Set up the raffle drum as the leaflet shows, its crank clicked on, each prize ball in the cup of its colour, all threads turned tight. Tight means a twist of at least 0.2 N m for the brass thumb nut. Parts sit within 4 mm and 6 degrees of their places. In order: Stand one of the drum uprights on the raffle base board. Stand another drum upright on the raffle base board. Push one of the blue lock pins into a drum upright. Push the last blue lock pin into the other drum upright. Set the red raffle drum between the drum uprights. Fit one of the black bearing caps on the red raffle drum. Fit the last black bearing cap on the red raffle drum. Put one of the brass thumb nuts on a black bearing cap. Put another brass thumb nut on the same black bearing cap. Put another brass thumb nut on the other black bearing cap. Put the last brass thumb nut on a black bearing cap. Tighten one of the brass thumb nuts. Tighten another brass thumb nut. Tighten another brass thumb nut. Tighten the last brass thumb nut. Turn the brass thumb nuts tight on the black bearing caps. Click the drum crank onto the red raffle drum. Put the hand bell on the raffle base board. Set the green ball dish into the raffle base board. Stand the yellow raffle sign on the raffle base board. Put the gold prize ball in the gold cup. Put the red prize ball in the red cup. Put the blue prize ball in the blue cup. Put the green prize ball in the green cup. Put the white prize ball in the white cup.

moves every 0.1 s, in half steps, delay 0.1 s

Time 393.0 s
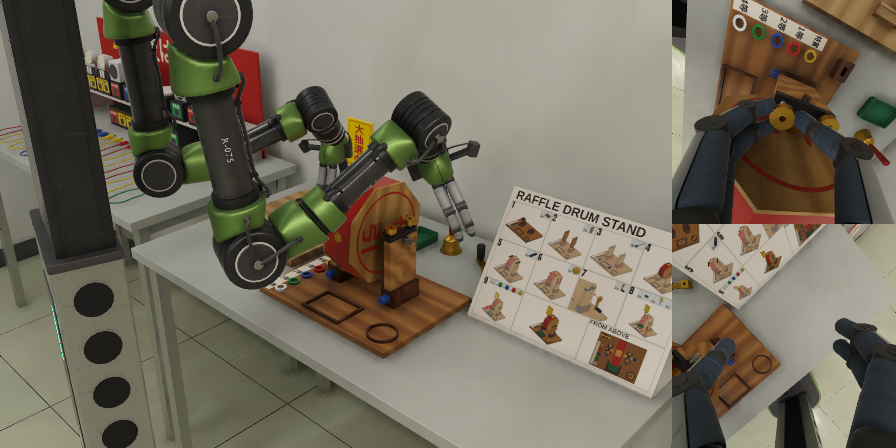C524 R549637566536593504511499401101t500440645i512558647m488558647e460627520 L494661648500600500548500587015t500517645i512484646m488485646e404628617

L498514498
L498514498
L498514500
L498514500
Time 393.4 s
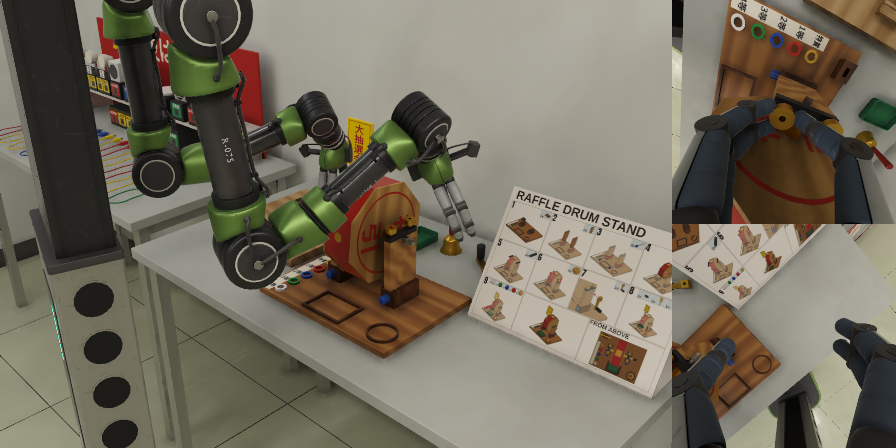C524 R549637566536593504511499401101t500440645i512558647m488558647e460627520 L494663648500600500548500587015t500517645i512484646m488485646e403628616

L498514500
L498510500502510500500
L498504498502526500500
L498504498500540500500t500490497
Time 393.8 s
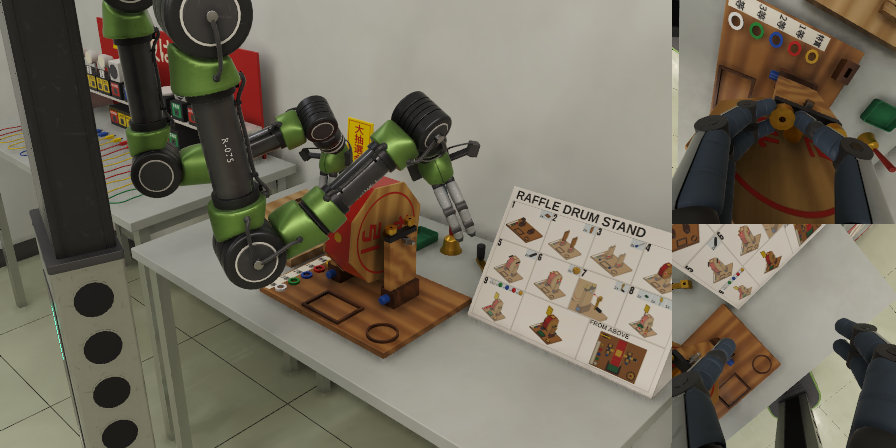C524 R549637566536593504511499401101t500440645i512558647m488558647e460627520 L494665648500600500549500587015t500517645i512484646m488486646e402627616

L498504500500546500500t500489496i500509497m500507498
L498504500500548500500t500488495i500510497m500508497
L498504498500548500500
L498504498500538498500
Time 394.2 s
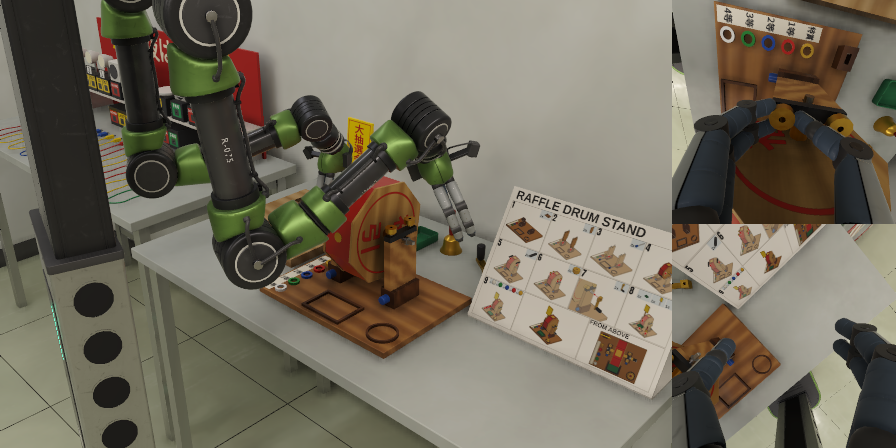C524 R549637566536593504511499401101t500440645i512558647m488558647e460627520 L494665648500600500568500573015t500517645i512484646m488486646e400627616

hold
hold
L498504500500504500500
hold
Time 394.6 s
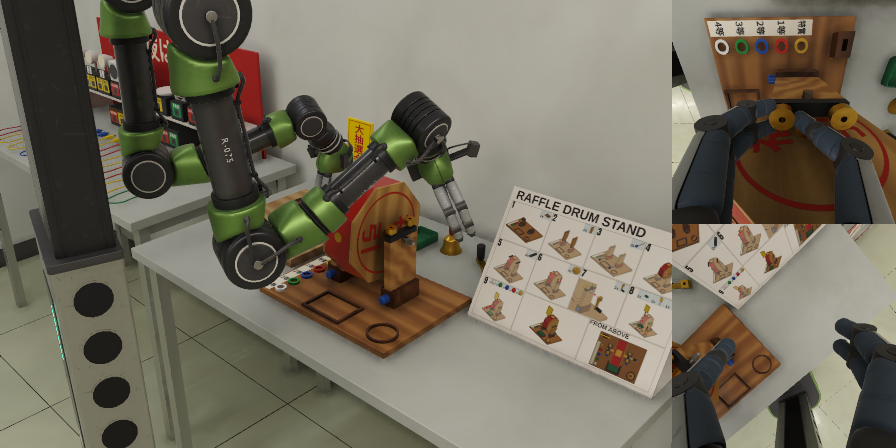C524 R549637566536593504511499401101t500440645i512558647m488558647e460627520 L494665648500600500579499561015t500516645i512484646m488486646e398627615

hold
hold
L498498500
hold
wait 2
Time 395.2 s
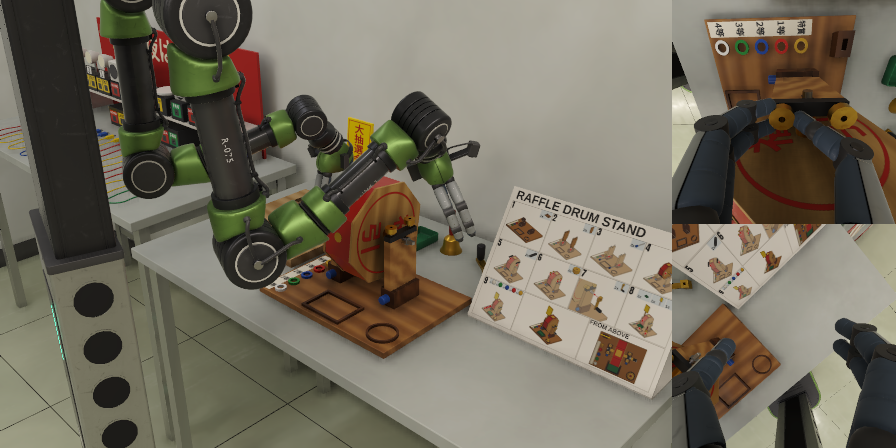C524 R549637566536593504511499401101t500440645i512558647m488558647e460627520 L494665648500600500580500561015t500516645i512484646m488486646e398627615

hold
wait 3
R501512522505492508500t500503500i500497500m500497500 L498502500t500490497i500509497m500507498
R507526546511482517500t500511500i500489500m500489500 L498504498t500496499i500504499m500503499
R511546577520470527500t500512500i500488500m500488500 Lt500501500i500499500m500499500
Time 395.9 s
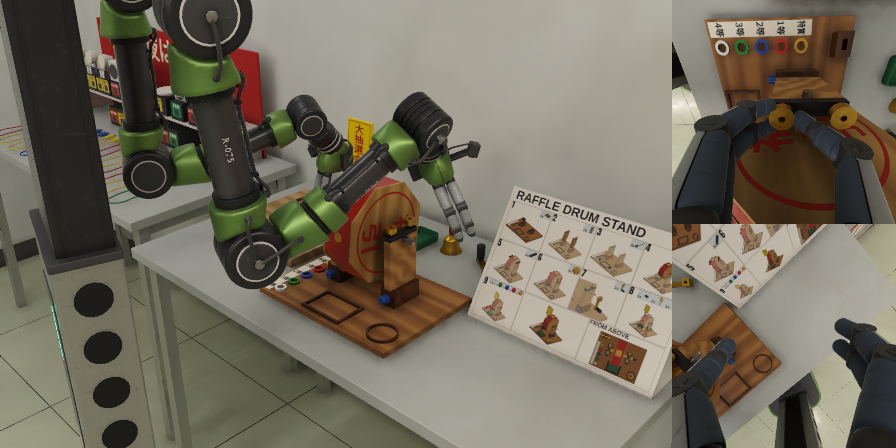C524 R549638568534594505513501401098t500442645i512557647m488557646e460627521 L494665648500600500580500561015t500517645i512484646m488485646e398627615

R515556599524462534500t500512500i500488500m500488500 L498500500t500502500i500498500m500498500
R511564613529456540500t500512500i500488500m500488500 L498478500t500503500i500497500m500497500
R506564622531452542500t500512500i500488500m500488500 L496450500496496500500t500503500i500496500m500496500
R496562625533450542500t500512500i500488500m500488500 L490424499486480497500t500504500i500496500m500494500
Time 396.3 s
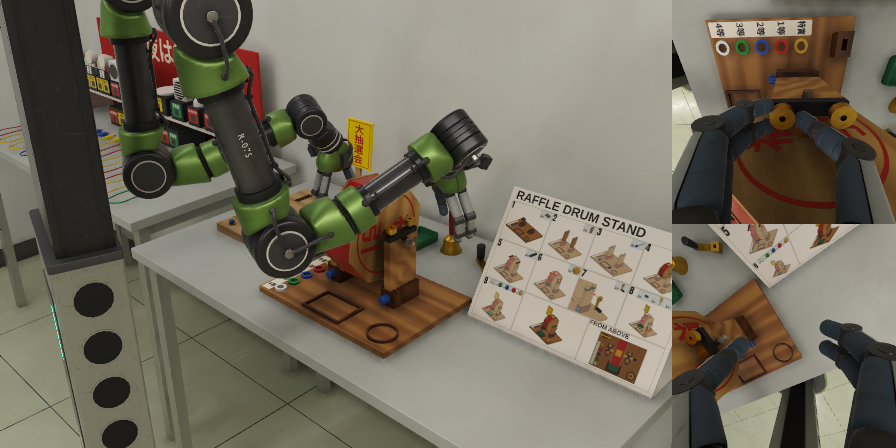C524 R551648585512597523532518407067t500457646i512542647m488542646e471625525 L494664648500600500580500561021t500520645i512481646m488483646e398627615

R486558625535450542500t500512500i500488500m500488500 L482416497472462494500
R474550622535452542500t500512500i500488500m500488500 L478428495459446491500
R465544615533456540500t500505499i500497499m500497499 L480446493453436491500t500501500i500499500
R461534601530462534500t500519493i500485496m500485496 L487462491449432489500t500501500
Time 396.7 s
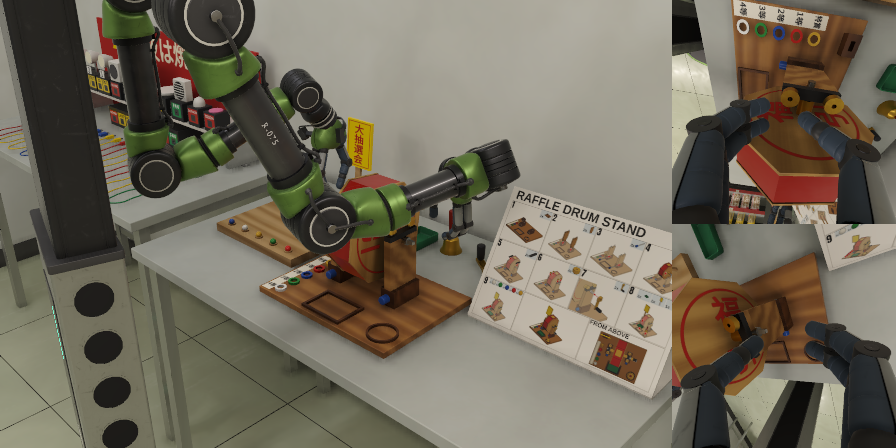C524 R548657606480590539549544425039t500472646i512528647m488528647e487619533 L492652647506599485565508576028t500523645i512478646m488478646e401628616

R459526585526468528500t500502500i500498500m500498500 L493470490449430489500
R462518565521476521500t500516495i500487497m500487497 L499476490449430489500
R469510546515482513500t500495503i500502502m500502502 L503478490449430491500
R480506527t500507498i500494499m500494499 L507480491449430491500
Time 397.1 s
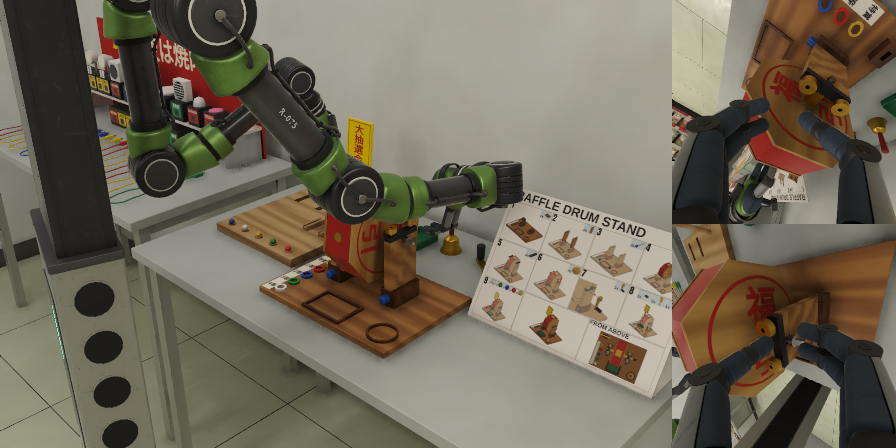C524 R541662620458579546553562441018t500484642i512519645m488519644e498611542 L492647645523590462532529590029t500524645i512477646m488477646e402628616

Rt500492503i500505502m500505502 L512482495449430491500
Rt500494502 L516484499449430493500
R498498498502500500500 L518484501448430495500
L520486505448430495500
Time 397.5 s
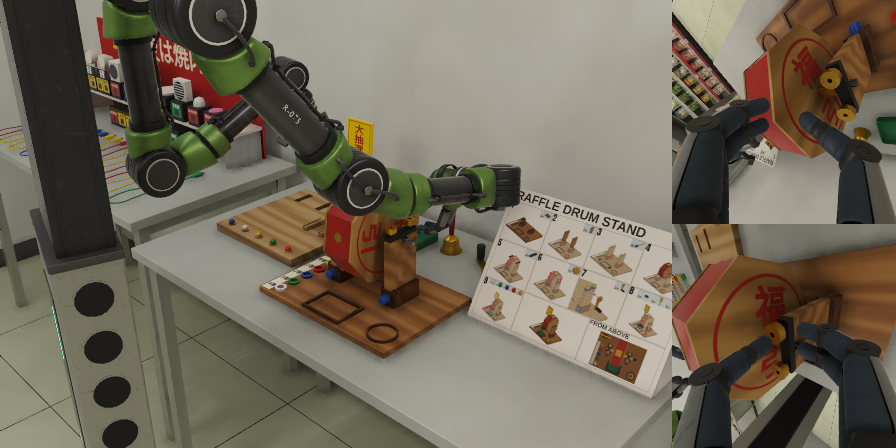C524 R539662622456577546553564445027t500478645i512522646m488522646e501609545 L494643644545575452498555584029t500524645i512477646m488477646e402628616

R498498498 L521486509448428497500
L521488513448428499500
L521490517448430499500
L521492519448430501500
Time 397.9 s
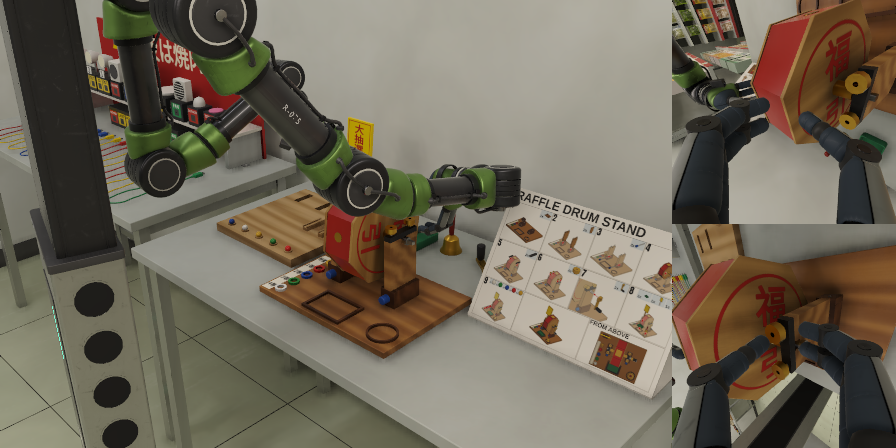C524 R539662622456577547553564445030t500476645i512523646m488523646e501609545 L499641646566560454470577557029t500524645i512477646m488477646e402628616

L519494521446430504500
L520496523446432506500
L518498523444432508500
L516500525444432508500
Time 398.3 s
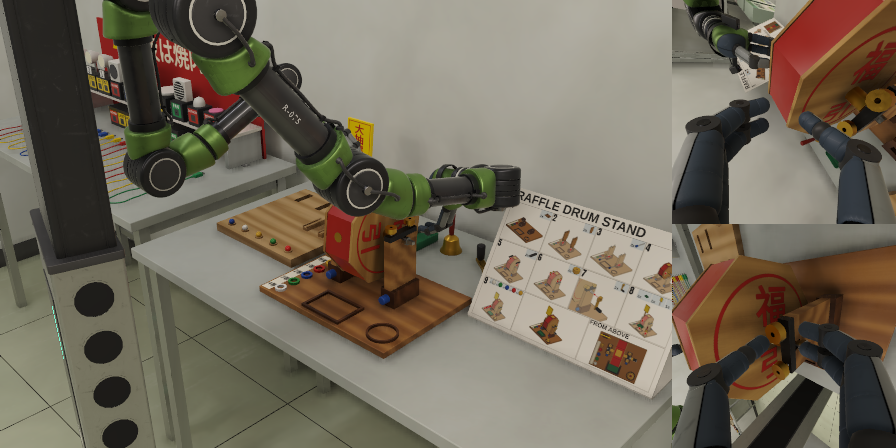C524 R539662622456577547553564445030t500476645i512523646m488523646e501609545 L503640650581549467454587516029t500524645i512477646m488477646e402628615

L514502525445434510500
L512506525443434512500
L510508525441436514500
L508510526441438516500
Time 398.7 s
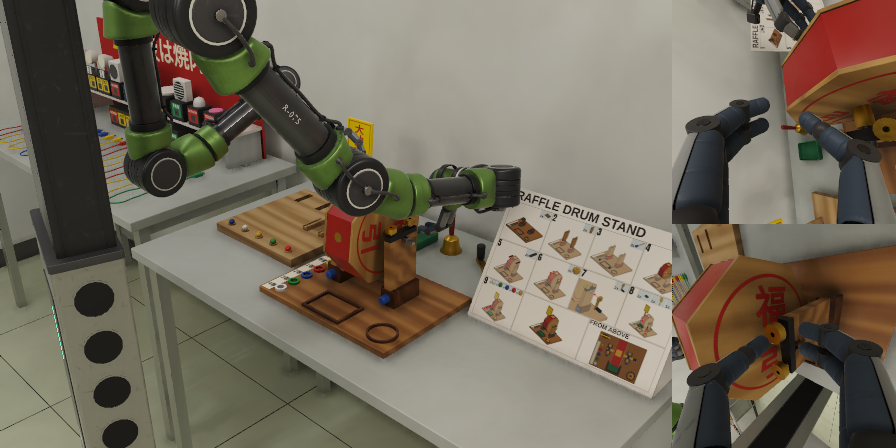C524 R539662622456577547553564445030t500476645i512523646m488523646e501609545 L506640654588545484452582469029t500524645i512477646m488477646e402628616

L506510524441440518500
L501512522439440520500
L499512520437442522500
L495514520437444524500
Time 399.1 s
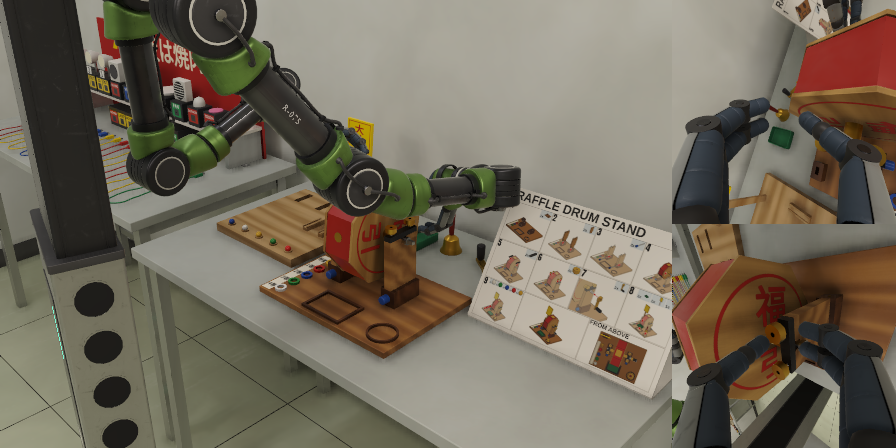C524 R539662622456577547553564445030t500476645i512523646m488523646e501609545 L507642659586551498463560429029t500524645i512477646m488477646e403628617

L493516518436446526500
L491518517436448526500
L489518515434448528500
L485520513434450530500
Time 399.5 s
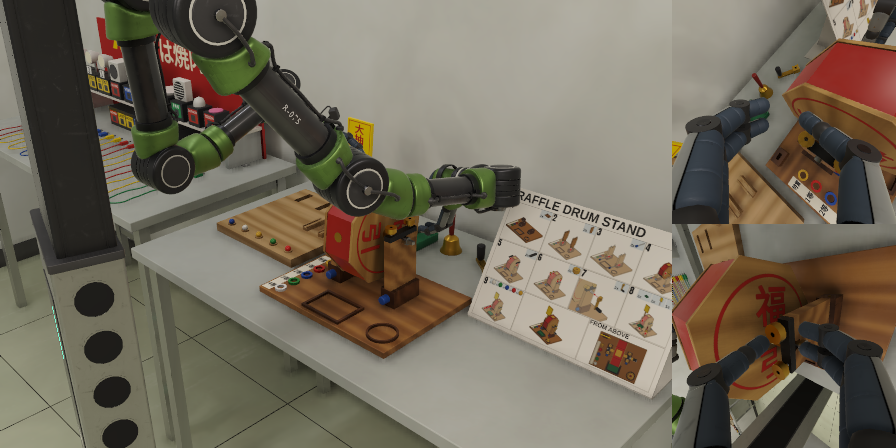C524 R539662622456577547553564445030t500476645i512523646m488523646e501609545 L506646662577563503483524404029t500524645i512477646m488477646e405627619

L483522509432454533500
L479526509432456535500
L476530508432458535500
L474536506430460535500
